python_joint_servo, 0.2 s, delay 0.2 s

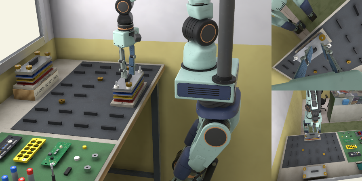R joints -44 2 -35 139 1 38 32, 320 47 133, 1 -1 -100, 40 92 -1, 38. Torso joints 393. Base. Camera -194 1584 776, 27 -87 -41, -96 -28 -5
arm.servo_j([-0.771, 0.043, -0.609, 2.431, 0.023, 0.670, 0.559])
arm.gripper.move(0.038)
torso.move(0.393)
base.move(0.000, 0.000, 0.000)

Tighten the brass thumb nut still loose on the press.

arm.servo_j([-0.779, 0.029, -0.493, 2.443, 0.020, 0.665, -0.200])
